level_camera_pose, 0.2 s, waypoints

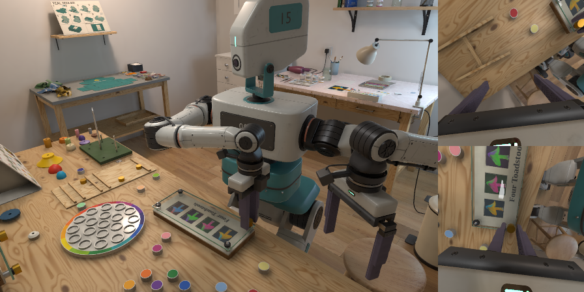R 70 564 687, 0 100 0, 65 0 76, 30. L 270 492 500, 0 100 1, -31 -2 95, 128. Base. Camera 617, -1 43 90, 100 3 0
R517641422500600500565500576030 L567623375500600501469498595128 B500500500

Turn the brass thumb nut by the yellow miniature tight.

R517641422500600500566500575013
